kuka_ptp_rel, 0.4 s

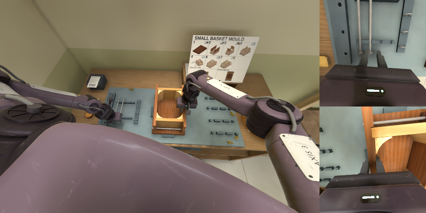R joints 71 -3 -103 52 -69 -8 124, 499 39 141, 0 0 -100, -37 93 0, 18. L joints 46 84 -106 108 -19 -26 -63, 289 419 81, 21 7 -98, 31 -95 0, 24. Torso joints 929. Base. Head 25 60. Camera 116 32 822, 45 20 -87, 42 -91 0

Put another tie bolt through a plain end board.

R: GRIP(0.0)
L: PTP_REL {A1 -0.27, A2 0.58, A3 0.10, A4 -0.34, A5 0.27, A6 0.48, A7 2.30}
